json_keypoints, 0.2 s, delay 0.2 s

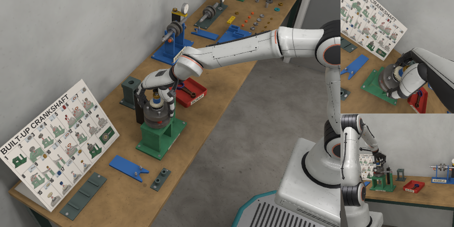R 711 112 208, -1 -1 -100, 100 -1 -1, 98, tips 21 6 177, 34 125 178, 9 124 178, -15 61 79, -31 60 72. Base. Camera 234 864 1111, 33 -60 -73, -87 -49 0
{"arm": {"points": [712.3, 113.2, 328.2, 652.3, 113.0, 208.8, 769.9, 111.9, 207.7], "thumb": [21.4, 5.6, 177.0], "index": [33.5, 124.6, 178.1], "middle": [8.6, 124.5, 177.7], "ring": [-14.5, 61.1, 79.2], "little": [-31.3, 59.7, 72.5]}, "base": [0.0, 0.0, 0.000]}

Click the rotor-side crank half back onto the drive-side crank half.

{"arm": {"points": [712.3, 113.2, 337.2, 659.3, 112.9, 217.8, 762.4, 111.9, 216.5], "thumb": [23.4, 46.7, 173.6], "index": [32.2, 105.7, 177.7], "middle": [8.6, 105.1, 175.0], "ring": [-14.8, 61.6, 78.8], "little": [-30.7, 59.6, 72.5]}, "base": [-0.1, -0.1, 0.000]}
